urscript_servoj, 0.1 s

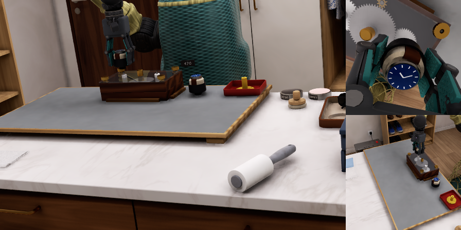R joints 147 26 42 105 -43 -70 47, 682 -109 159, 0 0 -100, 0 -100 0, 56. Torso joints 450. Camera 2530 616 540, -91 -28 -29, -25 96 -13
servoj([2.5731, 0.4607, 0.7345, 1.8245, -0.7485, -1.2296, 0.8252])
rq_move(128)
set_torso([0.450])

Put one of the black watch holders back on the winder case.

servoj([2.5713, 0.4599, 0.7321, 1.8289, -0.7506, -1.2228, 0.8269])
rq_move(152)
